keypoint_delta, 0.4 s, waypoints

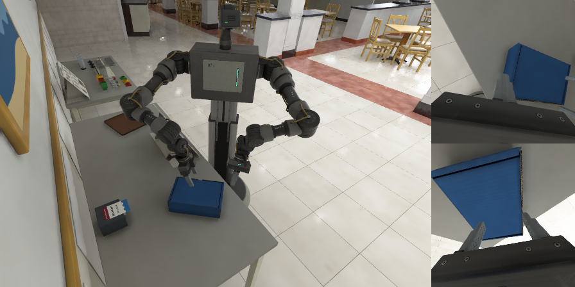R -93 844 796, 30 95 -8, 11 4 99, 80. L 106 846 769, -26 87 -43, -97 -24 11, 0. Base. Camera 1764, 2 62 79, 100 -3 0

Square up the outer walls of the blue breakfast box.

R420505458467519537467499516 L496535516481478476480482476 B500500500
